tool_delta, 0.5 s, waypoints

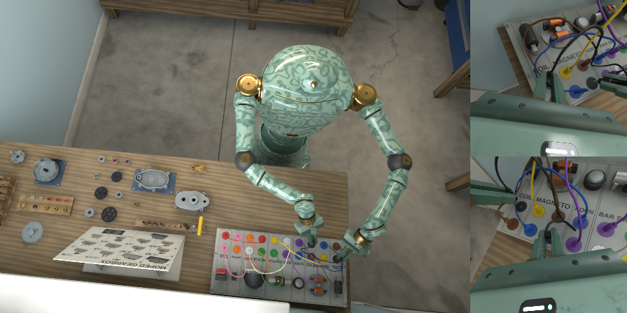R 339 1404 122, 28 71 -64, -91 -1 -42, 11. L 452 1399 56, -45 72 -53, -77 0 64, 11. Base. Camera 1477, 0 94 34, 100 -1 0

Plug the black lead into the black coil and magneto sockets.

R486503485500500500489 L496519495500500500489 B517512501
